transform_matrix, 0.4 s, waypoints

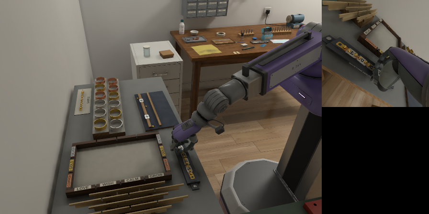R 640 200 13, 0 0 -100, 100 6 0, 0, tips 16 39 104, 19 55 103, 7 32 70, -8 28 65, -17 31 57. Base. Camera 808 822 652, -12 -82 -56, -99 15 -1
matrix: -0.056 0.998 0.002 0.640 0.998 0.056 0.001 0.200 0.001 0.002 -1.000 0.013; gripper: 0.000; thumb: 0.016 0.039 0.104; index: 0.019 0.055 0.103; middle: 0.007 0.032 0.070; ring: -0.008 0.028 0.065; little: -0.017 0.031 0.057
base: 0.000 0.000 0.000

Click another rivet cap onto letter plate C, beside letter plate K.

matrix: -0.056 0.998 0.004 0.640 0.998 0.056 -0.001 0.200 -0.001 0.004 -1.000 0.011; thumb: 0.016 0.038 0.104; index: 0.019 0.056 0.103; ring: -0.008 0.028 0.066; little: -0.017 0.031 0.058
